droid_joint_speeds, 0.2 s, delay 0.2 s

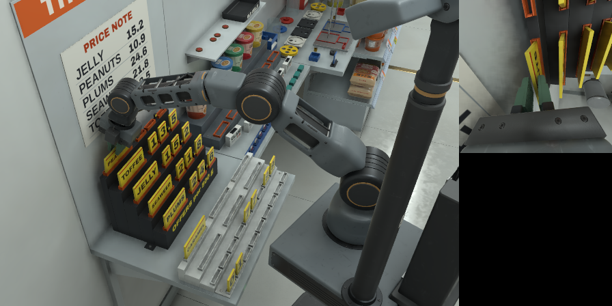R joints -26 48 59 -3 55 -81, 647 279 1080, 31 10 -95, -89 -31 -32, 13. Torso joints 575. Base. Camera -229 786 1897, 51 -56 -66, -74 -67 0

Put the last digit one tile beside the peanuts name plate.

[-0.03, -0.27, 0.34, -0.02, -0.07, 0.05, 0.80, 0.000, 0.000, 0.000, 0.00]
